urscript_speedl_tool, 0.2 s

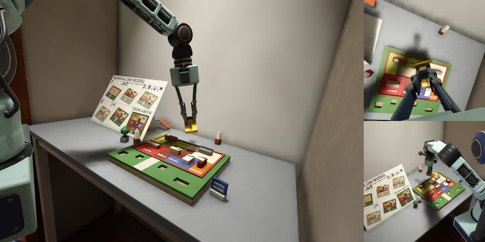R 42 135 618, 22 97 3, 97 -22 -2, 19. Base. Camera 283, 2 24 97, 100 -10 0

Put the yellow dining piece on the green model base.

speedl(in_tool([0.000, -0.052, 0.003, -0.02, -0.11, -0.70]), a=5)
rq_move(255)
set_base([0.000, 0.000, 0.00])
